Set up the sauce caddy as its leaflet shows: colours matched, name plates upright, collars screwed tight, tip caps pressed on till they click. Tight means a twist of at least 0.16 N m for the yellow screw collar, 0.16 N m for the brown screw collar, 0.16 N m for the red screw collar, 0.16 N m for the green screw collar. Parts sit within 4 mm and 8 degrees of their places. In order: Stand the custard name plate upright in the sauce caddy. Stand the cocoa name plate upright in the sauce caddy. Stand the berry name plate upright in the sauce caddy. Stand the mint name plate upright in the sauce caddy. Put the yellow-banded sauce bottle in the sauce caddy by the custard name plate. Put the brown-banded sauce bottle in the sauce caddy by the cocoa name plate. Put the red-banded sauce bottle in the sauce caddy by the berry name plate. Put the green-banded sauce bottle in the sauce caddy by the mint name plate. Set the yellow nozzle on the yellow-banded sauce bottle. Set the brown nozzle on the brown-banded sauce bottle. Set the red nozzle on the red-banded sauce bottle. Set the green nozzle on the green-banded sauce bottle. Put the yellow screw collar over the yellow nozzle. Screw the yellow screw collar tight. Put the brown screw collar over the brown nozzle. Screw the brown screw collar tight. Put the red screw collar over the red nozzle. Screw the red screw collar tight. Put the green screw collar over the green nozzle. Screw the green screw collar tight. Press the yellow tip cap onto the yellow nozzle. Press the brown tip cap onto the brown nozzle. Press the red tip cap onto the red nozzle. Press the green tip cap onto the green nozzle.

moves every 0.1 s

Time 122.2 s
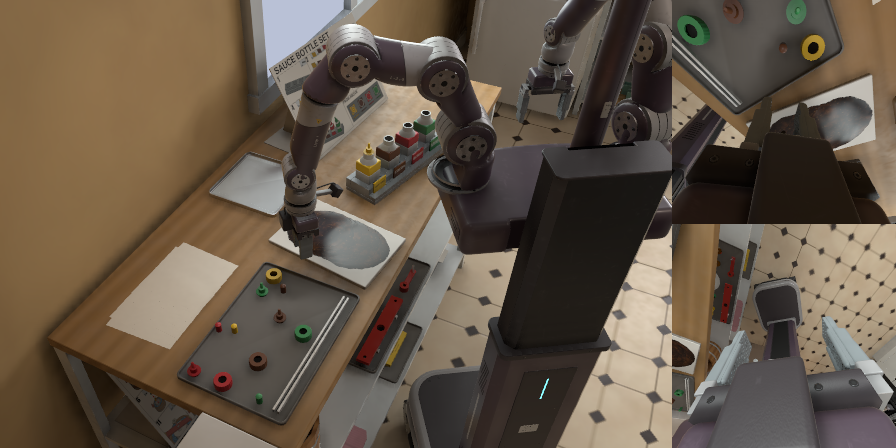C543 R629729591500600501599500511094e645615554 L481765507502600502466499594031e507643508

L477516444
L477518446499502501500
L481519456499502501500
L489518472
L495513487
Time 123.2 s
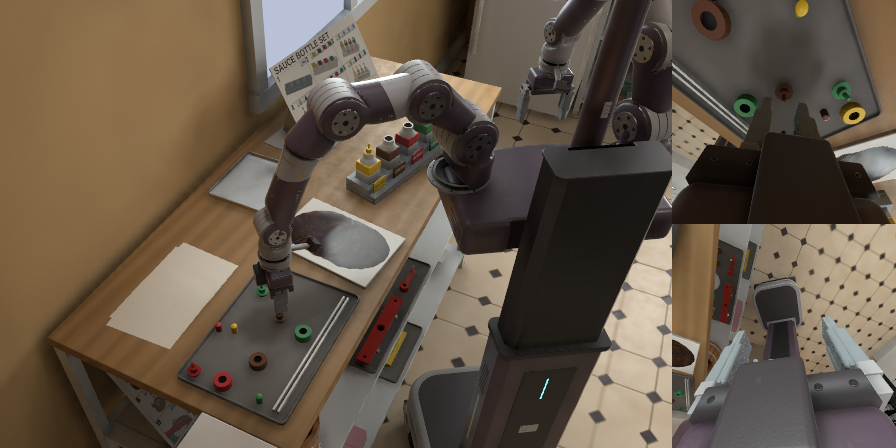C543 R629729591500600501599500511094e645615554 L470777481501600501470499595031e500658492

L501521500499501500500
L501524500
L501522500
L501513500
L501504500500500501468
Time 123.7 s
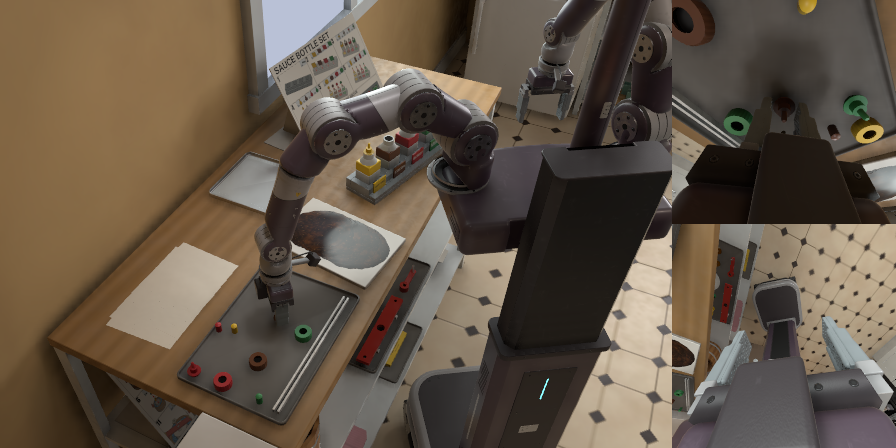C543 R629728591500600501599500511094e645615554 L469788481501600500470500596031e497667491

L501500500
hold
hold
L501498501
L502491503
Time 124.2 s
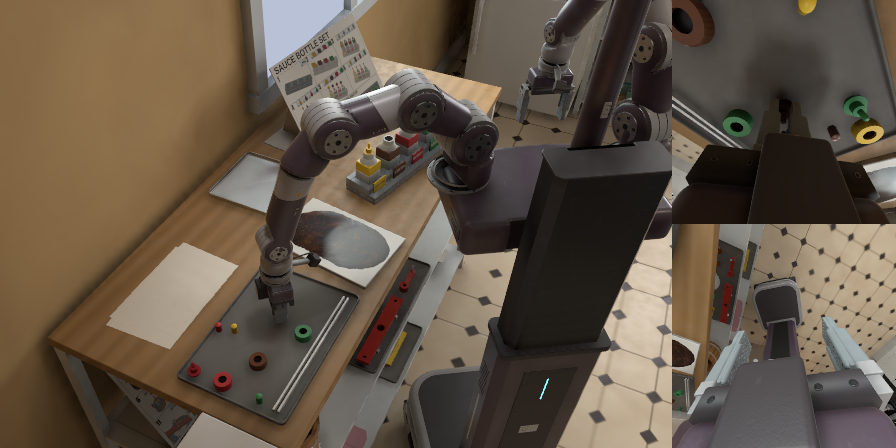C543 R629729591500600501599500511094e645615554 L470788481501600500470500596014e497667491

L505482508
L513476523
L520473538
L523474546
L525477549501500499500
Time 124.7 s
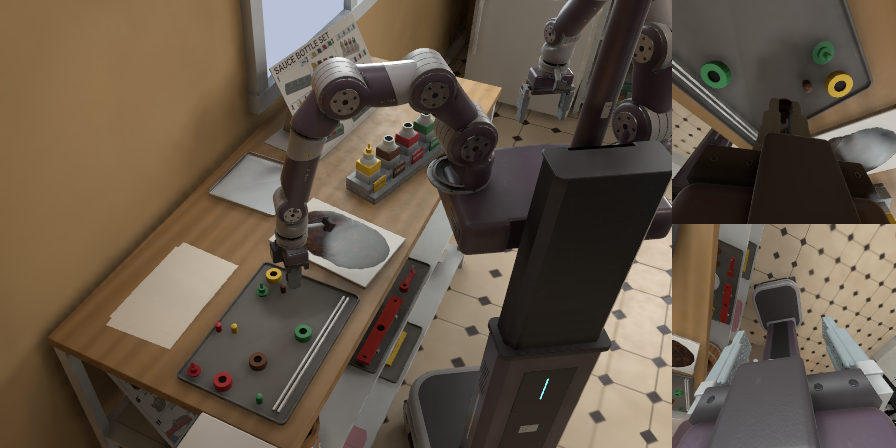C543 R629729591500600501599500511094e645615554 L478775498500600499470501596014e502653501

L526480550
L526481550
L526481551
L527482551501501499500
L526483551
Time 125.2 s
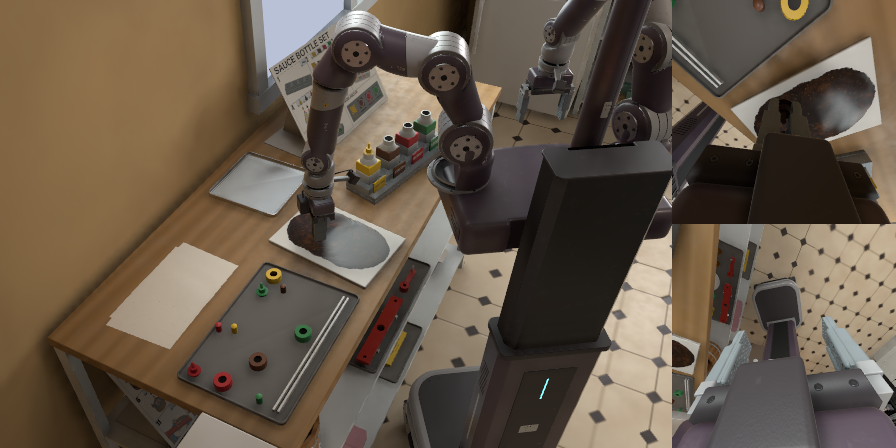C543 R629729591500600501599500511094e645615554 L493765526500600499471501596014e510641521

L526483551
L527483551
L527483551
L527483551
L527484551
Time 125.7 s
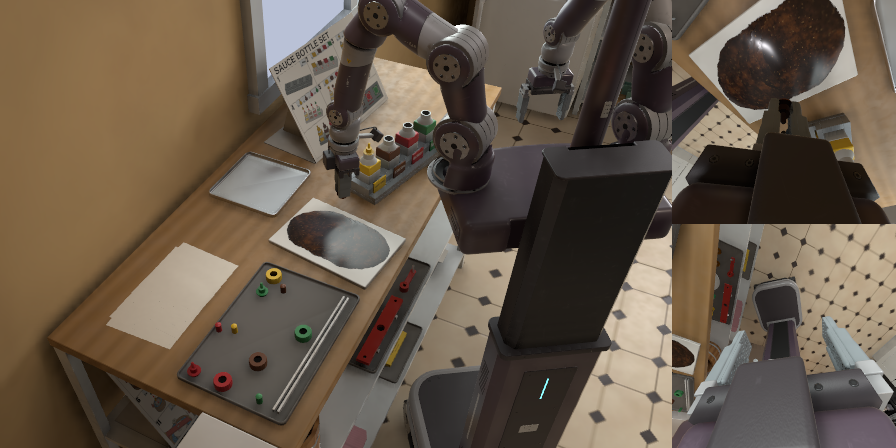C543 R629729591500600501599500511094e645615554 L507756553500600499471501596014e524633540

L527485551
L527485552
L527486552501501499500
L527487551
L527488551
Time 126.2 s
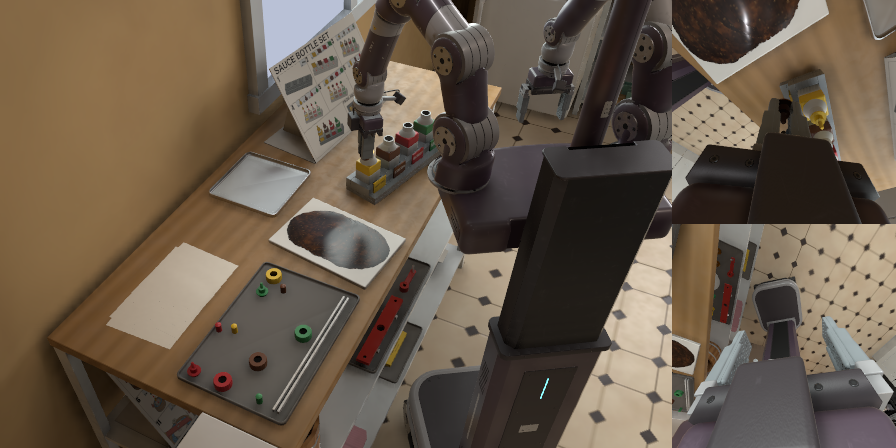C543 R629729591500600501599500511094e645615554 L522749581500600498472502596014e539629553

L527490552
L528493552
L528497552
L525507548
L522517542
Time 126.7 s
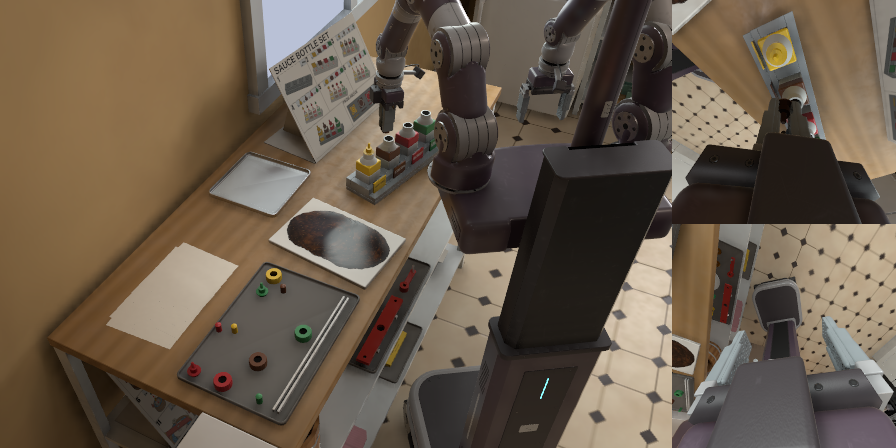C543 R629729591500600501599500511094e645615554 L536749609500600498472502596014e548635567

L513521526
L505520509
L501512501
hold
hold
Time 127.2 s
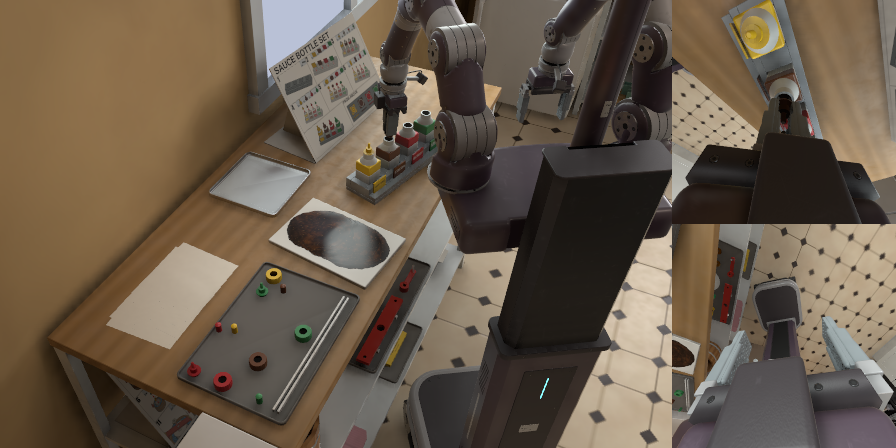C543 R629729591500600501599500511094e645615554 L538756613500600499472501596014e549642573

hold
L500502500
L499505499
L500506499
L500505499
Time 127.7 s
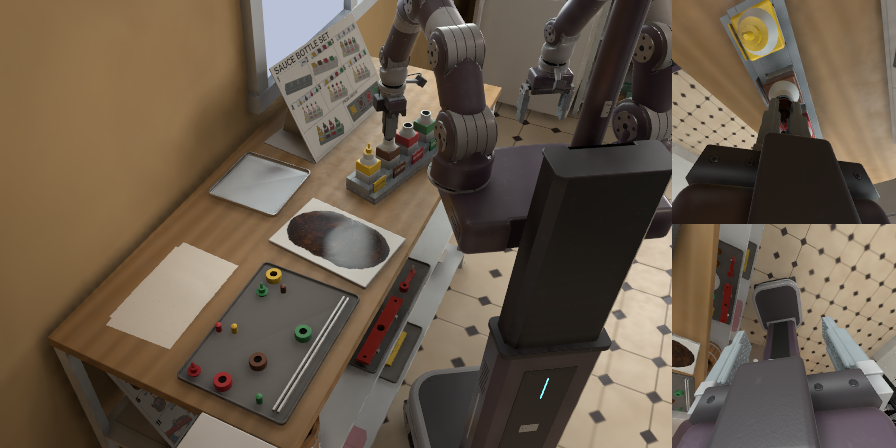C543 R629729591500600501599500511094e645615554 L538759613500600499472501596014e549644574

L500504499
L501504499
L501503499
L501502499
hold
hold
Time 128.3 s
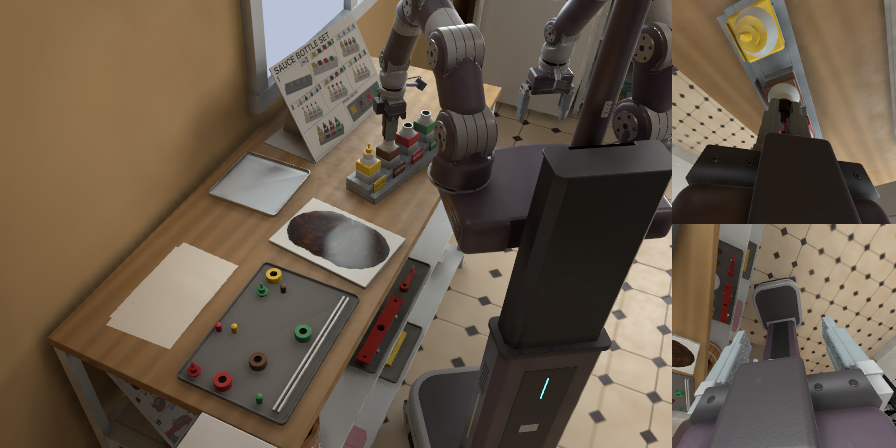C543 R629729591500600501599500511094e645615554 L538761613500600499472501596014e548645575

L500500499500500500517
hold
hold
hold
L501494499
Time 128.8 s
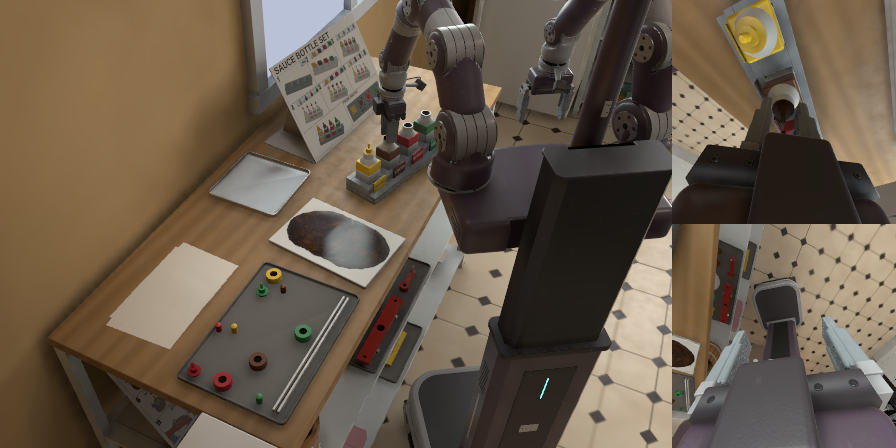C543 R629729591500600501599500511094e645615554 L538761613500600499472501596031e548646575

L501485499
L498478495
L493472488
L485475474
L475485458499499500500
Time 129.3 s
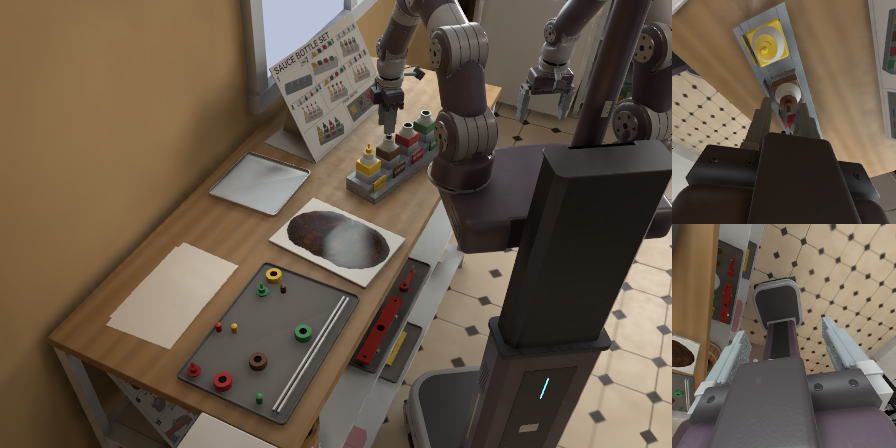C543 R629729591500600501599500511094e645615554 L534750608500600500472500596031e547636567

L468493449499498500500
L466499446500498500500
L467503447
L467505446500499501500
L467505446500498502500
